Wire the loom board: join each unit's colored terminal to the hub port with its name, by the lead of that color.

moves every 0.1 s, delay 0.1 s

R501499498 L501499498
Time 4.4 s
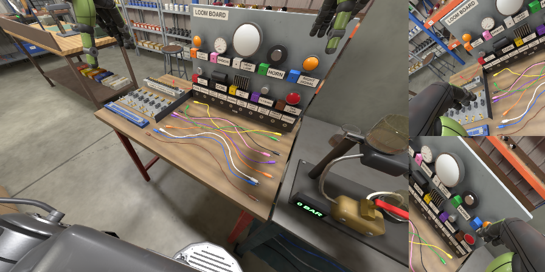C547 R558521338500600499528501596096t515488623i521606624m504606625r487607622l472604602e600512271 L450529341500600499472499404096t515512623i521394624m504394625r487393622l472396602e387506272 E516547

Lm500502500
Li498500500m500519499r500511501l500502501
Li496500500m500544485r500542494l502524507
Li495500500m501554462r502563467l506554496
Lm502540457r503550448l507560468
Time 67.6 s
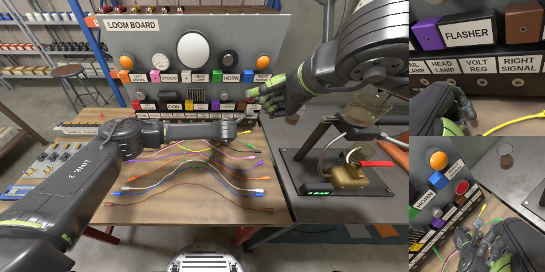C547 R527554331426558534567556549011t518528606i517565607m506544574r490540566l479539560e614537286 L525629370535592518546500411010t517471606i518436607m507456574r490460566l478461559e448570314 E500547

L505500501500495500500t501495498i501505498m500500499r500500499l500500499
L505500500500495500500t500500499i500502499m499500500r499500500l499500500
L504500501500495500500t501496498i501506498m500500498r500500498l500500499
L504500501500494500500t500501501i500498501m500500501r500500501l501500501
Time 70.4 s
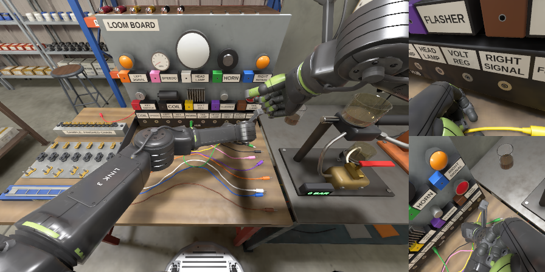C547 R527554331426558534567556549011t518528606i517565607m506544574r490540566l479539560e614537286 L532634374528592527568500427006t517469606i518438608m506457574r490460566l478461560e468574310 E500547

Lt500497500i500503500
Lt500495500i500505500
hold
L499500499i501505500
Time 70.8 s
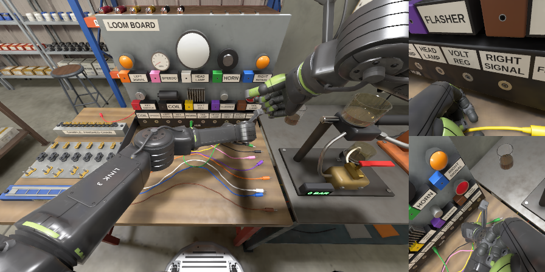C547 R527554331426558534567556549011t518528606i517565607m506544574r490540566l479539560e614537286 L532634374528592527568500427002t517466607i518441608m506457574r490460566l478461560e468574310 E500547

Lt500498500i501505500
L499501499t500498500i501505500
Lt500503500i500505500
L499500499i500505499
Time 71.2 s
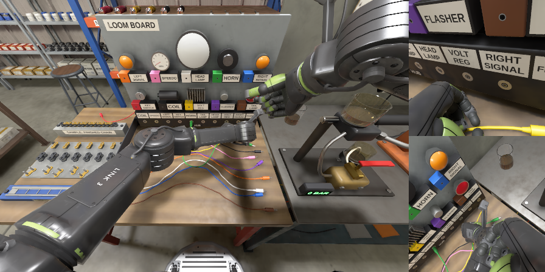C547 R527554331426558534567556549011t518528606i517565607m506544574r490540566l479539560e614537286 L532634374528592527568500427000t518463606i519447608m506457574r490460566l478461560e468574310 E500547

hold
Lt499500500i500501500
Lt500496499i501502499m500500498r500500498l501500498
L500500498i501503498m500500497r500500497l501500497
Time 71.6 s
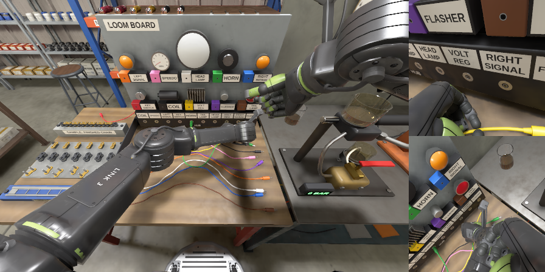C547 R527554331426558534567556549011t518528606i517565607m506544574r490540566l479539560e614537286 L532634374528592527568500427000t518466606i519450608m506457574r490460566l478461560e468574310 E500547

Lt500496499m500500497r500500497
L499500499t500496499i500504498m500500497r500500497l500500497
Lm500500497r500500497
Lm500500497r500500497l500500498
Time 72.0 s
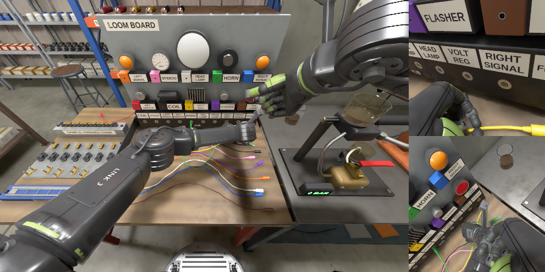C547 R527554331426558534567556549011t518528606i517565607m506544574r490540566l479539560e614537286 L532635374528592527568500427000t518464606i519450607m506456570r490460562l479461556e468574310 E500547

L499501499m500500497r500500497l501499498
Lm500500497r500499498l501499498
Lm500500497r500499498l500499498
Lm500499498
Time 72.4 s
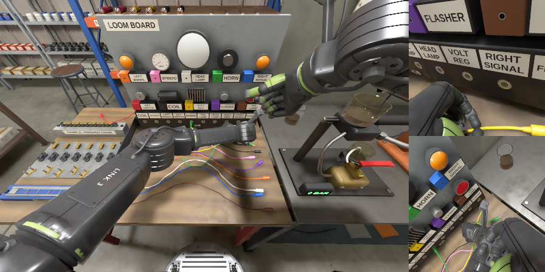C547 R527554331426558534567556549011t518528606i517565607m506544574r490540566l479539560e614537286 L532635374528592527568500427000t518464606i519450607m507456565r490459558l479459553e468574310 E500547

Lr499499499l500499499
L498501499
L494500496500501500500r500499499
L489500491500503500500
L486500489500504500500
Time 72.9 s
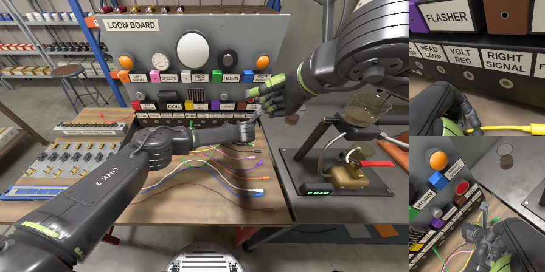C547 R527554331426558534567556549011t518528606i517565607m506544574r490540566l479539560e613537286 L530635372529592526567500426000t518464606i519450607m507455565r490458557l479459552e464574311 E500547

L485500488500504499500
L484500488500504499500
L484500488500504500500
L486500489500503500500
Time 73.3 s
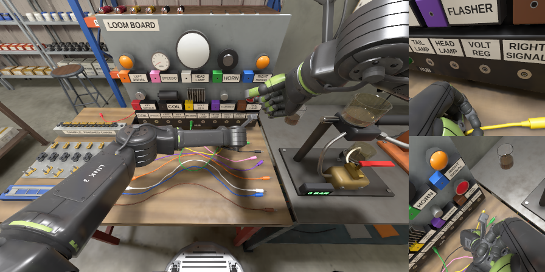C547 R527554331426558534567556549011t518528606i517565607m506544574r490540566l479539560e614537286 L525635368531592524562500422000t518464606i519450608m507455565r490458557l479459552e454574313 E500547

L486500489500503500500
L486500489500504500500
L487500490500504500500
L487500490500503500500
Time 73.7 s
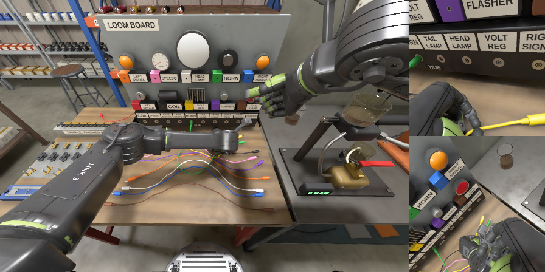C547 R527554331426558534567556549011t518528606i517565607m506544574r490540566l479539560e614537286 L520635363532592523558500418000t518464606i519450608m507455565r490458557l479459552e446573314 E500547

L487500490500503500500
L491500493500503500500
hold
hold
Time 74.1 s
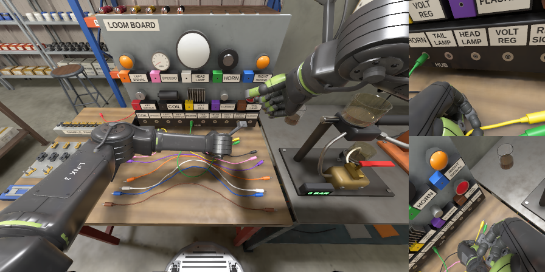C547 R527554331426558534567556549011t518528606i517565607m506544574r490540566l479539560e614537286 L517635361533592521555500416000t518464606i519450608m507455565r490458557l479459552e442573314 E500547

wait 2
L498500499i501503498
Lt499504506i499494505m500500502r500500502l501500501
Lt498516513i497480511m500499504r500501504l501502503
Lt497529515i495464514m500502508r500501507l501502506
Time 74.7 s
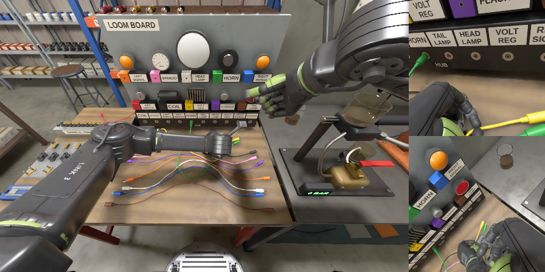C547 R527554331426558534567556549011t518528606i517565607m506544574r490540566l479539560e614537286 L517634361533592522555500416000t518464608i519448610m507455566r490458558l479459553e441573314 E500547

Lt498528511i496464510m500501508r500501506
Lt495528506i497466505r500501504l500500504
Lt496527502i498468502r500500502l500500502
Lt493524500i497471500
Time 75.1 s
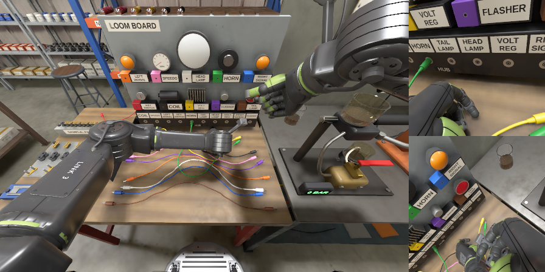C547 R527554332426558534567556549011t518528606i517565607m506544574r490540566l479539560e614538287 L517631362534591523555501416032t519486620i516421620m507456574r490460565l479461559e441572315 E500547

L498514499t494520499i497476499
Lt492512498
L499512498t490508499i497494499
L499508497t490505499i497501500
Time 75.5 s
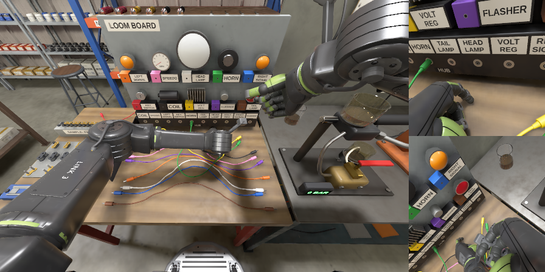C547 R527554332426558534567556549011t518528606i517565607m506544574r490540566l479539560e614538287 L517631362534591523555500416060t520501620i516396621m507456575r490460566l479461560e441572315 E500547

L499502497t491501498i497505501
L499497497t496500498i498508501
L500493497t493495499i498512502
L508491496498503500500t498494500i500513501
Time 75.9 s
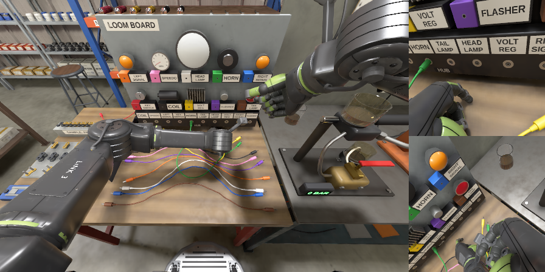C547 R527554332426558534567556549011t518528606i517565607m506544574r490540566l479539560e614537286 L517631361533592521555500417059t514502619i513400621m507456575r490460566l479461560e441571314 E500547

L516490495496505499500t500494502i501509500
L519492495495506499500t503495502i502505500
L519493496495506499500t502497502
L519492496495505499500t502499501
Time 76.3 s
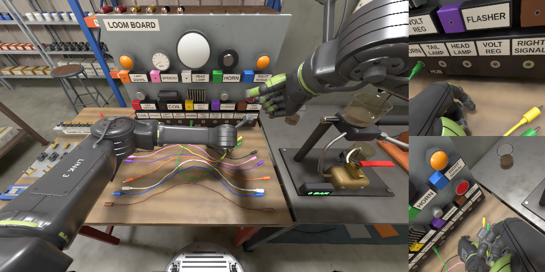C547 R527554331426558534567556549011t518528606i517565607m506544574r490540566l479539560e614537286 L525628359535593512548493412045t514494621i515412622m507456575r490460566l479461560e446569315 E500547

L518493496495505499500t500500501
L519493495495506498500t498500500
L519493495496506498500
L518493495496506499500
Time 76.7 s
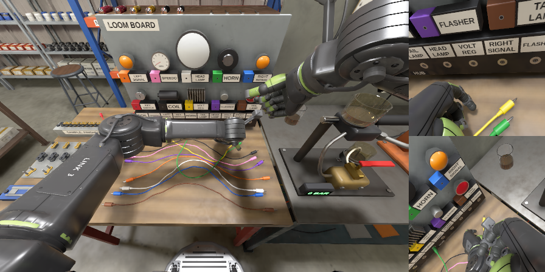C547 R527554331426558534567556549011t518528606i517565607m506544574r490540566l479539560e614537286 L532625357537593503541486410045t514494621i515412622m507456575r490460566l479461560e451567315 E500547

L517494496496505499500t501501500
L510496497497503499500t501501500
L502498498
hold
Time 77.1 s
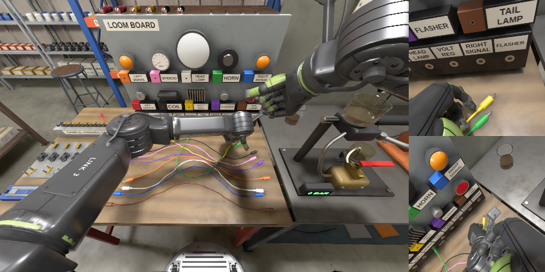C547 R527554331426558534567556549011t518528606i517565607m506544574r490540566l479539560e613537286 L538624356538592496536481409045t514494621i515412622m507456575r490460566l479461560e454567314 E500547

hold
hold
L500499499
L506500498
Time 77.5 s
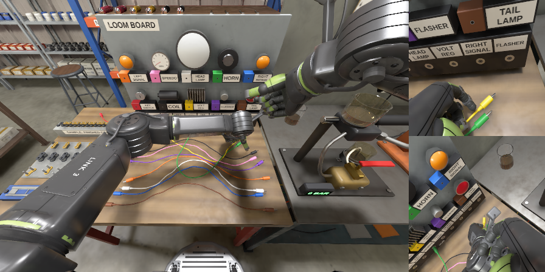C547 R527554331426558534567556549011t518528606i517565607m506544574r490540566l479539560e614537286 L539624356538592496536481409045t514495621i515412622m507456575r490460566l479461560e454567314 E500547

L510501497
L507503497
L502504498501500500500
L499505499
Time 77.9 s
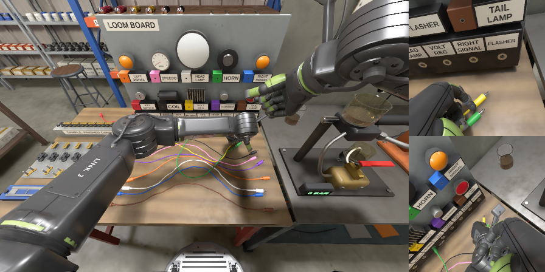C547 R527554331426558534567556549011t518528606i517565607m506544574r490540566l479539560e613537286 L541625355538592497536482408045t514495621i515412622m507456575r490460566l479461560e457567314 E500547

L499505499
L499505499
L499505498
L501502494
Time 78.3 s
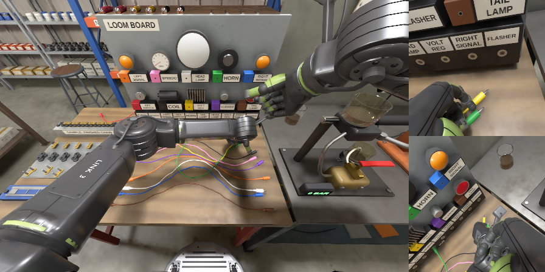C547 R527554331426558534567556549011t518528606i517565607m506544574r490540566l479539560e614537286 L541628355538592497536482408045t514495621i515412622m507456575r490460566l479461560e458569313 E500547

L502500490
L503499488
L503499488
L504499487
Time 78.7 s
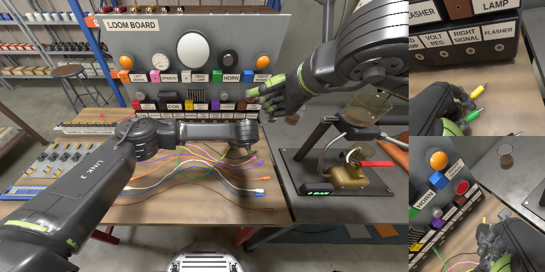C547 R527554331426558534567556549011t518528606i517565607m506544574r490540566l479539560e614537286 L543628351538592497536482408046t514495621i515412622m507456575r490460566l479461560e458569313 E500547

L503499488
L502499492
L500499497
hold
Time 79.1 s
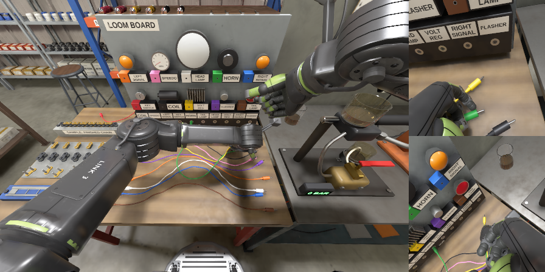C547 R527554331426558534567556549011t518528606i517565607m506544574r490540566l479539560e614537286 L544628348538592497536482408046t514495621i515412622m507456575r490460566l479461560e459569313 E500547

hold
hold
L499496500t501498498i500504495
L499493501t502490491i501512486
L499492502t502488486i501511487
